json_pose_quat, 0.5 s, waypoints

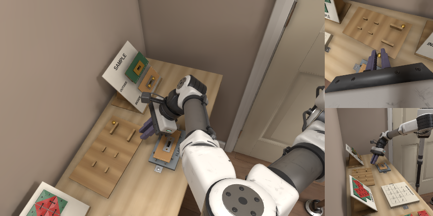R 707 12 65, 60 30 -74, 45 -89 1, 13. Camera 520 345 715, 19 -55 -81, -97 -24 -6
{"arm": {"position": [0.707, 0.012, 0.065], "rotation": [0.080, -0.908, -0.218, -0.350], "gripper": 0.013}}

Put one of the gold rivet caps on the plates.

{"arm": {"position": [0.635, 0.029, 0.061], "rotation": [0.128, -0.868, -0.345, -0.334], "gripper": 0.000}}
